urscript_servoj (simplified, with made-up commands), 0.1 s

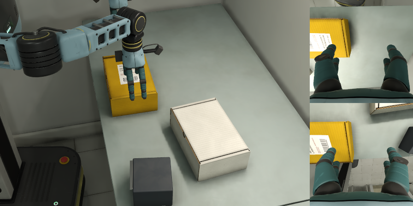R joints 106 32 -110 90 -78 81 -47, 514 -146 173, 1 -4 -100, 19 -98 5, 112, tips 19 -65 131, 19 66 131, -19 66 131, -19 -65 131. L joints 93 49 -89 108 92 -95 -20, 450 186 190, -1 5 -100, -18 98 5, 112, tips 19 66 131, 19 -65 131, -19 -66 131, -19 66 131. Torso joints 679. Base. Camera 576 -1136 1003, 0 73 -68, 100 -1 -1
right: servoj([1.8504, 0.5670, -1.9223, 1.5629, -1.3652, 1.4091, -0.8220])
right: rq_move(0)
right: set_thumb([0.019, -0.065, 0.131])
right: set_index([0.019, 0.066, 0.131])
right: set_middle([-0.019, 0.066, 0.131])
right: set_ring([-0.019, -0.065, 0.131])
left: servoj([1.6165, 0.8491, -1.5515, 1.8931, 1.5976, -1.6584, -0.3441])
left: rq_move(0)
left: set_thumb([0.019, 0.066, 0.131])
left: set_index([0.019, -0.065, 0.131])
left: set_middle([-0.019, -0.066, 0.131])
left: set_ring([-0.019, 0.066, 0.131])
set_torso([0.679])
set_base([0.000, 0.000, 0.0000])

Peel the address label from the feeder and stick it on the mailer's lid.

right: servoj([1.8732, 0.5877, -1.9133, 1.5540, -1.3529, 1.4454, -0.8512])
right: set_ring([-0.019, -0.066, 0.131])
left: servoj([1.6164, 0.8474, -1.5515, 1.8913, 1.5977, -1.6588, -0.3442])
left: set_index([0.019, -0.066, 0.131])
set_base([0.000, 0.000, -0.0001])
